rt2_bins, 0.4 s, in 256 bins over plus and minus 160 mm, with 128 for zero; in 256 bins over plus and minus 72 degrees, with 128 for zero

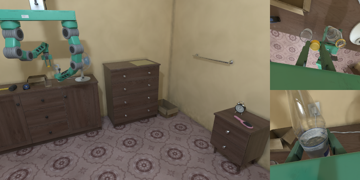R 491 -22 923, 99 14 -9, 15 -99 6, 61. L 437 63 1047, 0 -1 -100, 6 -100 1, 30. Base. Camera -1794 -190 1499, 87 -34 -37, -37 -93 -1

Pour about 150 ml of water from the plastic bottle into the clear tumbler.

0 114 131 125 100 124 130 120 128 128 128 128 128 128 198 128 128 128
